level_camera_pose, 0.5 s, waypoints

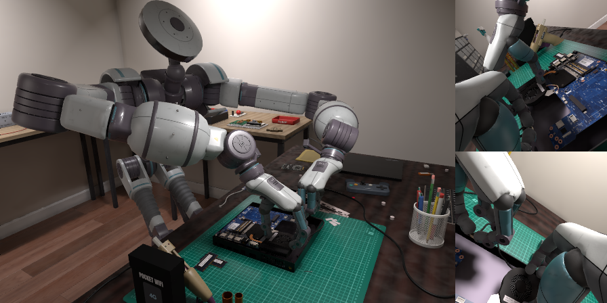R 128 463 715, 3 100 -2, 83 -4 -55, 51, tips 20 17 153, 30 86 154, 6 90 155. L 214 462 805, -8 99 -12, 59 14 79, 0, tips 24 -46 134, 28 -70 136, 9 -56 78. Base. Camera 1273, -1 31 95, 100 3 0
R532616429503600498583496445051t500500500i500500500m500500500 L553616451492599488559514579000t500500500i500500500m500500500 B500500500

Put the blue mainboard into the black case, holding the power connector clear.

R532620428503600498583497445037t504538492i499477493m500486496 Lt501491496i501508496
